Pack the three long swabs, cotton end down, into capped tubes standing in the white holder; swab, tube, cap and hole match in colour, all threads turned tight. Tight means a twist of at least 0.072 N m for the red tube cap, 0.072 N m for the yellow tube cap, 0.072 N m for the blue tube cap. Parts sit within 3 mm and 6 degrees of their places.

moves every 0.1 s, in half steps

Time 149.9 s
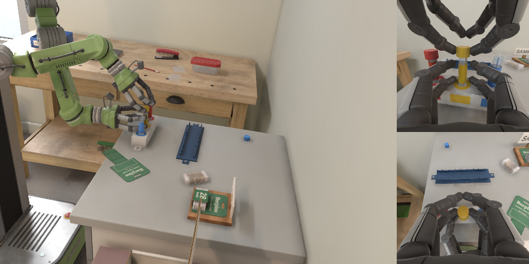C530 R470637531570571492488501401000t518494646i518507646m482518646r482482647e355603508 L467652531600500503503500400026t518520646i518479646m482480646r482521647e371604579

Lt500498500i500502500m500502500r500497500
R498502500 Lt500496500i500504500m500504500r500495500
R498504500 Li500504500m500504500r500495500
R499506502 Lt500496500i500504500m500504500r500495500
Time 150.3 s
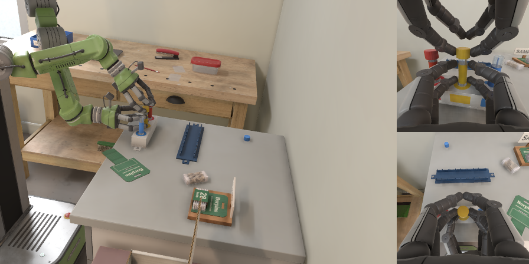C530 R470637531570571492488501401000t518494646i518507646m482518646r482482647e355603508 L467652531600500503503500400019t518517646i518482646m482482646r482517647e371604579

R500504502 Lt500496500i500504500m500504500r500495500
Lt500496500i500504500m500504500
Lt500501500i500501500m500501500r500498499
Lt500497498i500507497m500507497r500492496
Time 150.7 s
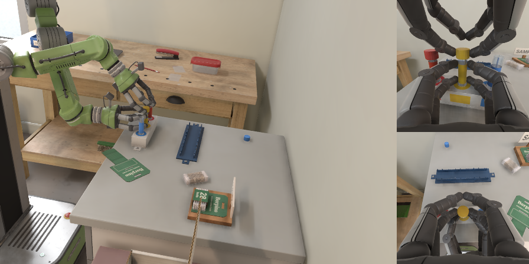C530 R470638531570571492488501401000t518494646i518507646m482518646r482482647e355603508 L467652531600500503503500400015t518515646i518484647m482484647r482515647e371604579

Lt500492497i500513495m500513495r500486494
Lt500489496i500516493m500517493r500483493
Lm500516493r500483493
hold
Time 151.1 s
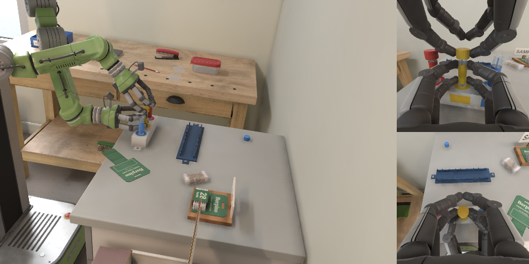C530 R470638531570571492488501401000t518494646i518507646m482518646r482482647e355603508 L467652531600500503503500400012t518513646i518486646m482486646r482513646e371604579

hold
hold
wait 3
R498500500500502498500t500499499i500499499m500496499r500504498
Rt500491500i500508500m500501499r500499499
